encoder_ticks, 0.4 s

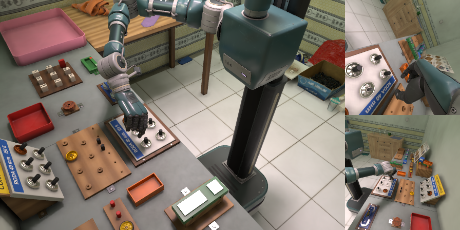R joints 95 52 -106 111 -60 40 104, 475 -42 91, 31 18 -93, -35 93 7, 21, tips 15 22 124, 15 72 126, 6 44 73, -10 41 64, -22 40 58. Torso joints 631. Base. Camera 680 524 765, -37 -59 -71, -84 54 0
3124,2645,840,3310,1362,2509,3228,21,15,22,124,15,72,126,6,44,73,-10,41,64,-22,40,58,631,0,0,2048

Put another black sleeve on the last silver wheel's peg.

3044,2559,930,3013,1507,2747,2910,21,15,21,124,15,72,126,6,44,74,-10,40,66,-22,40,59,631,0,0,2048
